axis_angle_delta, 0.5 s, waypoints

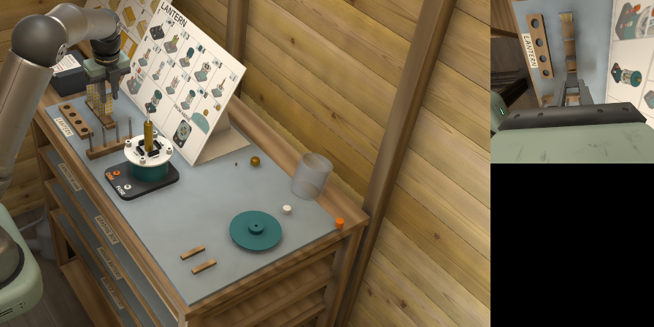R 487 292 120, 1 6 -100, 100 0 1, 23. Camera -62 -975 1100, 48 58 -66, 81 -58 8

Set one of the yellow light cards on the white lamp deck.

position: 0.0 -6.2 14.1; rotation: -0.49 0.87 -0.04 0.9; gripper: 1.7
